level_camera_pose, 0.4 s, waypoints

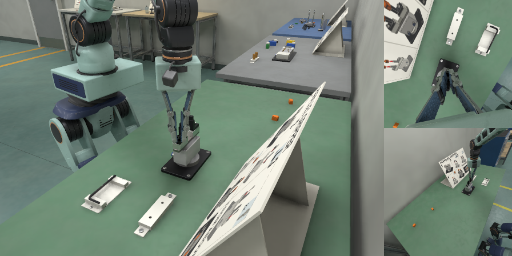R -34 333 587, -1 100 0, -99 -1 -13, 9. Base. Camera 455, 0 48 88, 100 0 0
R492583397499600500401499487009 B500500500

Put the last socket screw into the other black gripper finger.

R490583398499600500428499569006
